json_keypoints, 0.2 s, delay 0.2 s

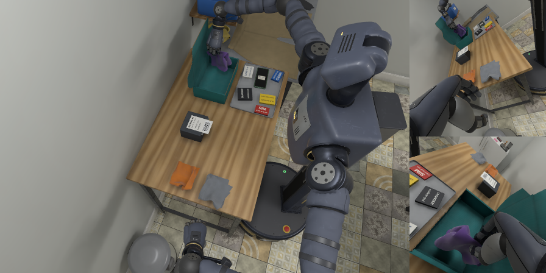R 441 -546 167, -3 -15 -99, 22 96 -15, 0, tips 16 31 124, 18 46 124, 3 46 125, -12 47 122, -27 49 110. L 427 384 193, 1 0 -100, -3 100 0, 38, tips 15 -20 125, 21 -73 125, 4 -73 126, -13 -73 121, -28 -76 109. Base. Camera 386 500 1217, 6 -46 -89, -99 -11 -1
{"right": {"points": [444.6, -528.5, 285.6, 438.5, -555.7, 168.4, 442.9, -536.3, 165.5], "thumb": [15.6, 31.1, 123.9], "index": [18.4, 46.3, 124.1], "middle": [3.5, 46.1, 124.7], "ring": [-12.5, 47.0, 122.0], "little": [-27.3, 48.7, 109.6]}, "left": {"points": [426.2, 383.4, 312.6, 426.1, 412.5, 192.6, 427.9, 354.6, 192.5], "thumb": [15.0, -20.1, 124.5], "index": [20.9, -73.1, 125.5], "middle": [4.1, -72.9, 125.6], "ring": [-12.5, -73.4, 121.3], "little": [-27.6, -75.7, 109.0]}, "base": [0.0, 0.0, 0.000]}

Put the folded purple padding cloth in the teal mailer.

{"right": {"points": [442.8, -534.0, 276.5, 436.8, -561.1, 159.3, 441.2, -541.8, 156.3], "thumb": [17.4, 52.1, 116.5], "index": [19.6, 34.2, 118.9], "middle": [4.8, 41.5, 122.2], "ring": [-12.4, 47.6, 121.9], "little": [-27.9, 49.5, 109.5]}, "left": {"points": [426.2, 383.6, 312.5, 426.1, 412.8, 192.5, 427.9, 354.6, 192.5], "index": [21.0, -73.5, 125.8], "middle": [4.2, -73.0, 125.6], "ring": [-12.5, -73.4, 121.2], "little": [-27.2, -75.6, 109.2]}, "base": [-0.2, 0.0, 0.000]}
